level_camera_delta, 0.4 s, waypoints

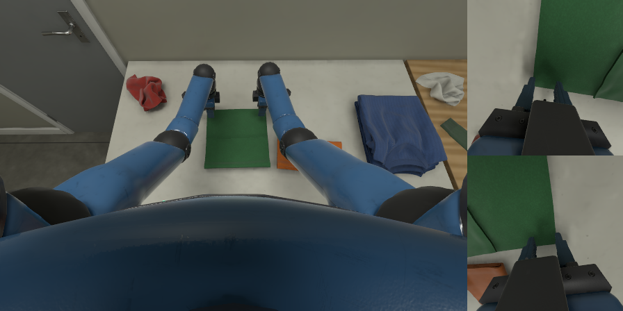R 125 802 537, 0 100 0, -3 0 100, 40. L -103 802 528, 0 100 0, 2 0 -100, 40. Base. Head 0 69. Camera 1661, 0 93 36, 100 0 0

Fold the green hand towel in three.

R500522500 L499522500501499501500 B500500500
